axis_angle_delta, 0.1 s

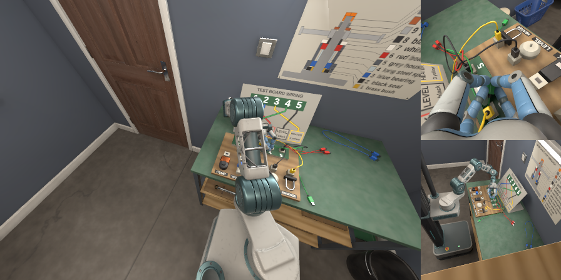R 534 36 74, -23 -69 -68, -28 72 -64, 19, tips 0 -14 155, 13 0 154, 0 23 157, -20 0 157. Base. Head 20 52. Camera 11 189 706, 58 21 -79, 33 -94 0

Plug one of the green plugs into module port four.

position: -0.3 0.0 1.7; rotation: -0.49 0.68 -0.55 0.1; gripper: 0.3; thumb: 0.0 0.0 0.0; index: -0.1 0.0 0.0; middle: 0.0 -1.0 -0.4; ring: 0.7 0.0 -0.3
base: 0.0 0.0 0.0
